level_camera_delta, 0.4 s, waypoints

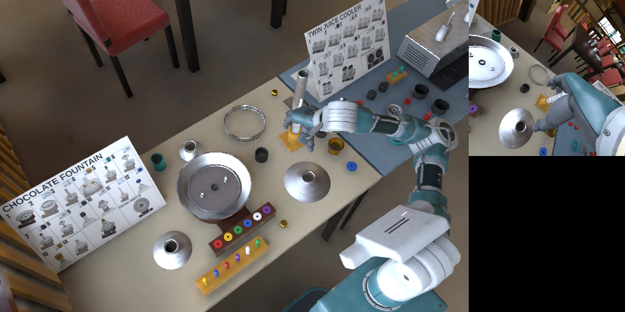R 165 922 613, 0 100 0, -58 0 81, 91, tips 15 -6 124, 21 99 125, 4 101 125, -12 101 122, -28 100 104. Base. Camera 1222, -3 86 51, 100 3 0

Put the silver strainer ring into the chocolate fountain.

R456530566508500505465t500519500i500482500m500480500r500481500l501487505
